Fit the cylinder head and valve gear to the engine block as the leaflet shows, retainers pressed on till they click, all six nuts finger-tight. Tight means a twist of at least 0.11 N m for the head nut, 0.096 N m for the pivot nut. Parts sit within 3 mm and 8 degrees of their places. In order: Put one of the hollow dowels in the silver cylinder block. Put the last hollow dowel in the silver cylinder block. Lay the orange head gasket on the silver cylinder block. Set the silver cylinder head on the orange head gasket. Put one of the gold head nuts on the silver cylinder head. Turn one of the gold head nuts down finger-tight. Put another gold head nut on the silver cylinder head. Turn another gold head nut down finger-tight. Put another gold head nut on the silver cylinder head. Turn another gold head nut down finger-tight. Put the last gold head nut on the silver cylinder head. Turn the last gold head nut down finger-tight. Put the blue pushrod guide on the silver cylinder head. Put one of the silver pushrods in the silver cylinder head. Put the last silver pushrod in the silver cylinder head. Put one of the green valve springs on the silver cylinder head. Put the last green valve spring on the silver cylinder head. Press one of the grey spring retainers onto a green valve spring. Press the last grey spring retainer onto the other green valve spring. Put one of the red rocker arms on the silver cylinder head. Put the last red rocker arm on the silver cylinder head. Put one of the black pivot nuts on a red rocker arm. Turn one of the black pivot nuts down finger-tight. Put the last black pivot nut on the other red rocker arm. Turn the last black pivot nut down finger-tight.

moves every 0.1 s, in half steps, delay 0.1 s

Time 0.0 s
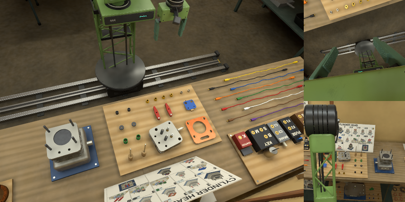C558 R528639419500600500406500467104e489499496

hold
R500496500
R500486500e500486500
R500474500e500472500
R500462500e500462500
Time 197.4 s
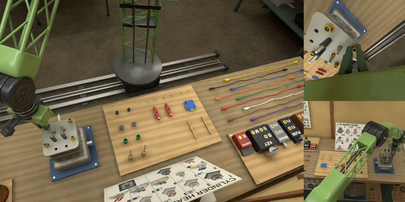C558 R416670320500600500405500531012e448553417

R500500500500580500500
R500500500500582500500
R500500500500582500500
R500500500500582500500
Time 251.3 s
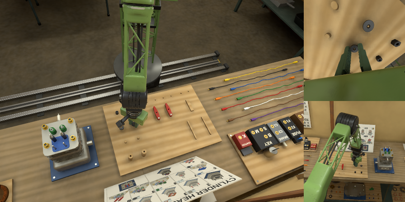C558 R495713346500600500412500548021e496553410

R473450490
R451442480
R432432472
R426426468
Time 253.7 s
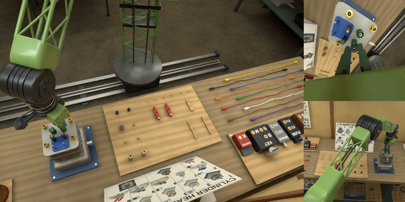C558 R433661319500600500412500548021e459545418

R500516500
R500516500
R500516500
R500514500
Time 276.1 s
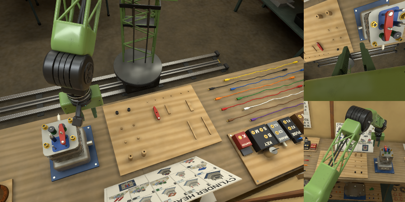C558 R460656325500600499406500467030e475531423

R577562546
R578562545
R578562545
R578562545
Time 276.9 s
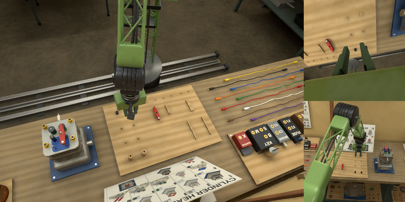C558 R494683345500600500406500466030e495532420

R578564545
R576564544
R573560543
R568556540
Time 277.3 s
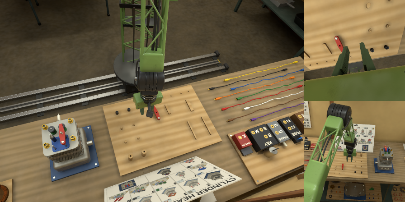C558 R511697355500600500406500467030e507537418

R550540530
R531524517
R513512508
hold
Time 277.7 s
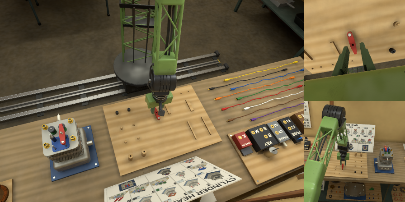C558 R522707362500600500406500466030e516542416

hold
hold
R501512502
R501526502
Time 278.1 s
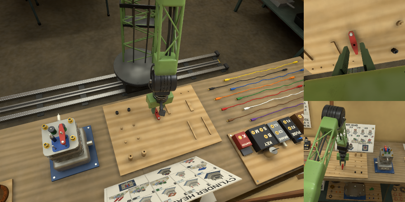C558 R523707362500600500406500466030e516542416

R500532500
R499528498
R500516500
hold
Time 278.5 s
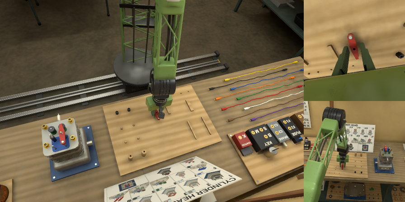C558 R523714362500600500406500466030e516546414

hold
R500500500500500500470
hold
hold
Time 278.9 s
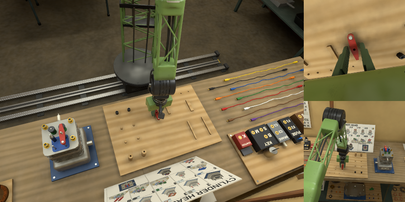C558 R523714362500600500406500466025e516547414

hold
hold
hold
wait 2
R497486499
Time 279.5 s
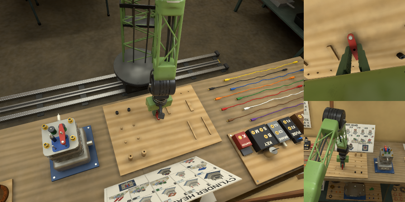C558 R523714362500600500406500466017e516547413

R492472496
R474460485
R453454473
R435446463
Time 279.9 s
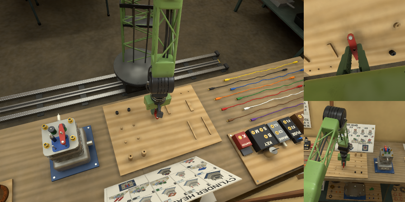C558 R519707360500600500406500466017e514543415

R427442459
R425442458
R425442458
R425442458
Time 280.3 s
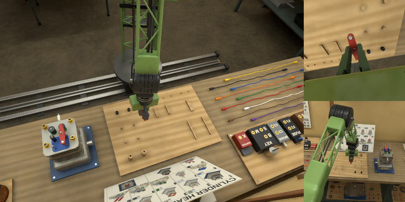C558 R503695351501600500406500466017e502538417

R427442457
R427440457
R425440458
R425442458
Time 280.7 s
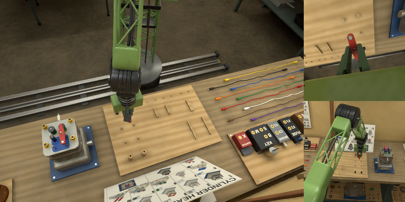C558 R487682342501600500406500466017e491534420

R425444458
R425442458
R425442458
R424442456
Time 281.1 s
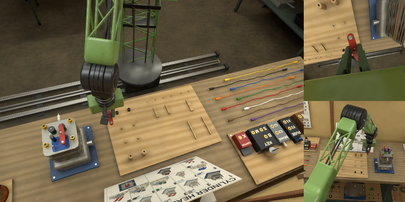C558 R468667331501600500406501466017e479532421

R424444456
R422452456
R419462453
R414476451
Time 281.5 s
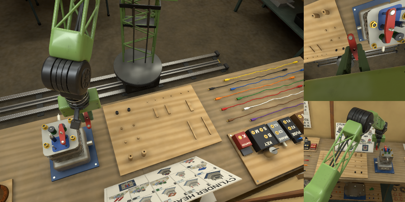C558 R453657323501600500406501466017e472535421

R411490449
R414502451
R422506456
R443506468
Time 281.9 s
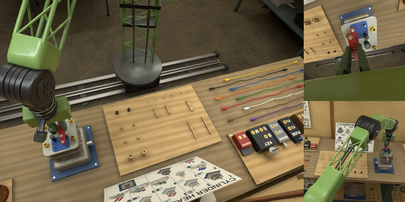C558 R434655312501600500406501466017e461547417

R466504480
R486502490
hold
R498498501
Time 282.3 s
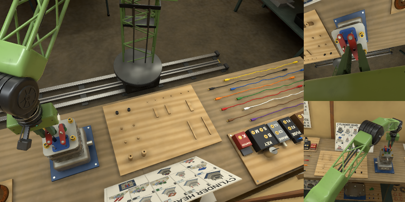C558 R428656308500600500406500466017e456555414

hold
R500500500
hold
R502504499
R500510500
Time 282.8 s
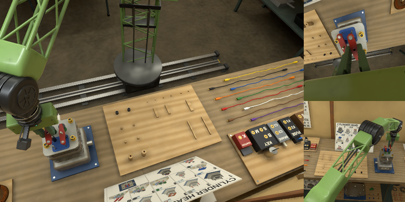C558 R428656308500600500406500466017e456555414

R500514500
R500514500
R500516500
R500522500
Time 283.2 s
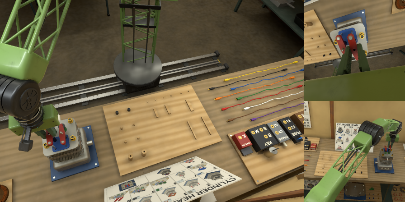C558 R428659308500600500406500466017e456556414

R500522500
R500518500
R500512500
hold
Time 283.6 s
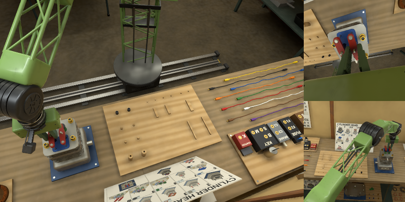C558 R428663308500600500406500466017e455559413

hold
R500500500499500498515
R500498500499500498505
hold
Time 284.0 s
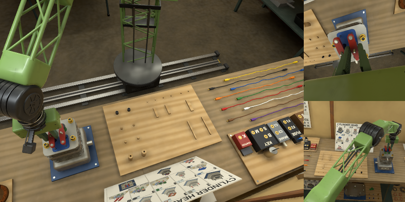C558 R428664308501600500406501466026e455559413

hold
hold
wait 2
R500486500
R500466500
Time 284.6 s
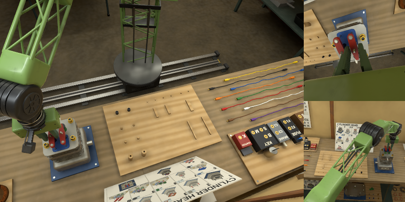C558 R428663308501600500406501466022e455559413

R503444503
R509434509500500500503
R528446527
R548468543
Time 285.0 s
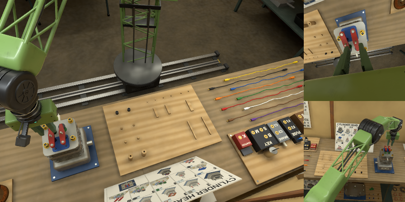C558 R429651310501600499406501466025e456552415

R564490559501500502500
R573506568
R572524569
R565542563
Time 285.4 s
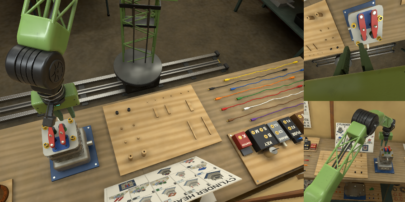C558 R445651325500600499406500466025e466531424

R561562557
R559570556
R558574554
R556578555502502499500
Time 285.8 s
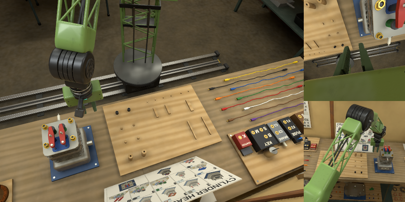C558 R457664336500600499406500466025e471528425

R556578555
R558576554
R558576554
R556576553
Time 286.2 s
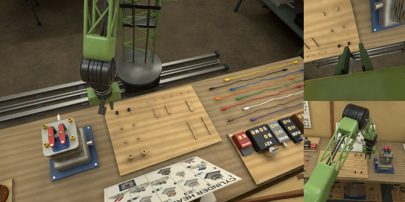C558 R469681348500600500405500467025e478530423

R556576553
R556578553
R555576551
R547572545
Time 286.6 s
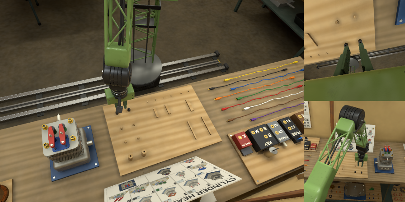C558 R482698360500600500405500467025e485535419

R534554533
R521536518
R509516508
hold
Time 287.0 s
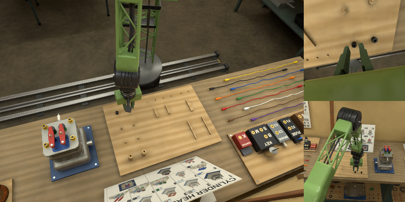C558 R488708366500600500405500467025e490541416

R500500500
hold
R500502500
R500512500
R500524500501498502500
R500530500
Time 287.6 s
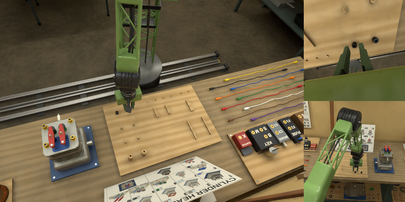C558 R488710366500600500405500467025e490542415

R500528500500498500500
R498516501
hold
hold
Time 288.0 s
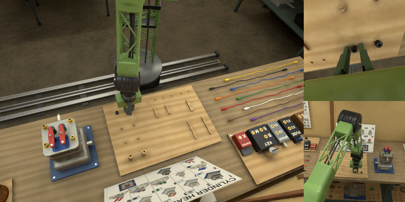C558 R488715366500600500406500466025e490546413

R500500500500500500475
hold
hold
hold
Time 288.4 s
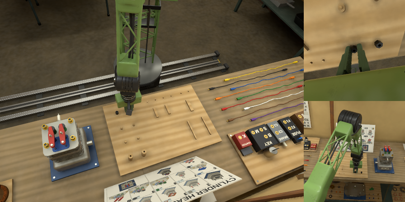C558 R488715366500600500406500466014e490546413

hold
hold
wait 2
R499484498500498500500
R493466492500492500500
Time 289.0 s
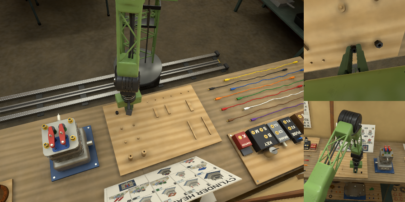C558 R488715366500600500406500466013e490546413

R477448476500470500500
R459438459500448500500
R449430448500436500500
R445424443500430500500
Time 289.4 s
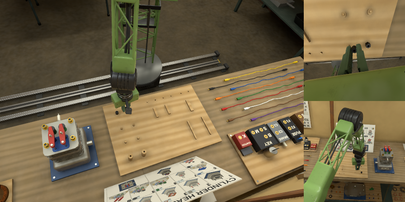C558 R483705361500600500416500446013e487540416

R442422439500426500500
R442424439500426500500
R444424441500426500500
R444424441500426500500
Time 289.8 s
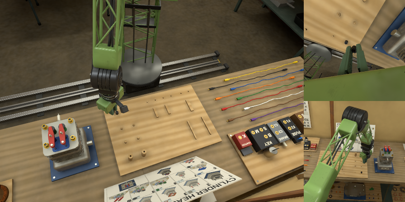C558 R471688348500600500456500410013e479535420

R442424441500426500500
R442424441498428501500
R442424441498428501500
R444426439500426500500
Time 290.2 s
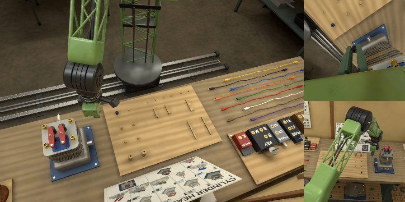C558 R458671335500600500510500401013e473533422

R441440437500424500500
R441454437500424500500
R442472439498426501500
R445490443498428501500
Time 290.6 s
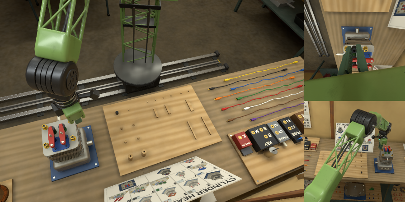C558 R446657322500600501563500422013e466538420

R456500456500444500500
R473502471500464500500
R487500485498482501500
hold
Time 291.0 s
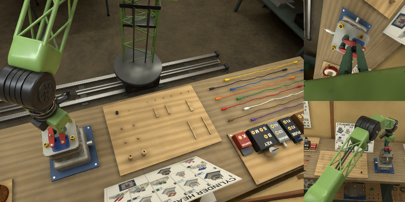C558 R436656312500600501589500454013e461549416

R500500500
R500502500500500500500
R500502500
R500504500
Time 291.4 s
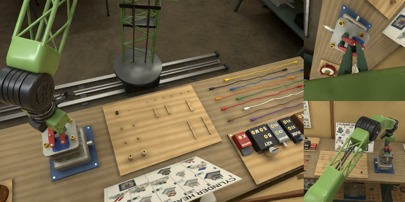C558 R436656311500600500590500457013e461549416

R502512499
R502516499
R500516500
R501514502
